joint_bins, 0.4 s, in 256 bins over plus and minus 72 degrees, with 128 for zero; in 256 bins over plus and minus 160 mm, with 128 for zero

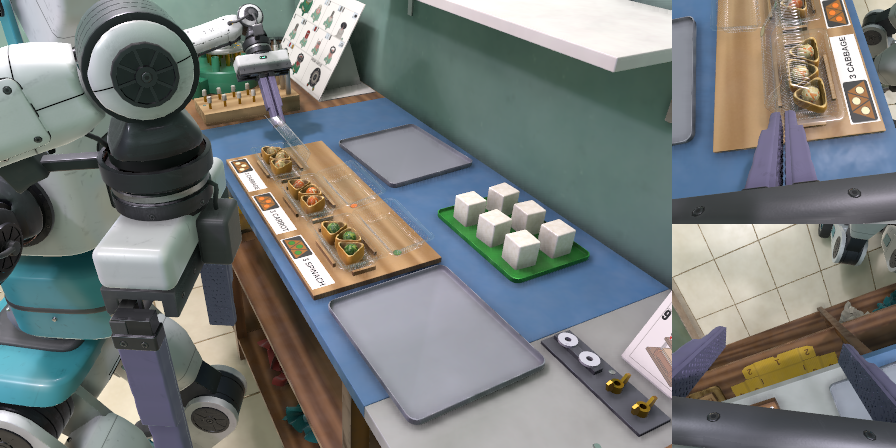R joints -5 120 31 106 -54 103 -150, 342 -376 261, 0 0 -100, 0 100 0, 128. L joints 111 120 -96 87 -61 101 -86, 236 556 87, 32 -56 -77, -87 -49 0, 4. Torso joints 258. Base. Camera 485 -688 616, -8 83 -55, 100 8 -1

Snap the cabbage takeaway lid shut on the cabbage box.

128 128 128 128 128 128 128 255 123 134 130 134 130 126 127 14 128 128 128 128
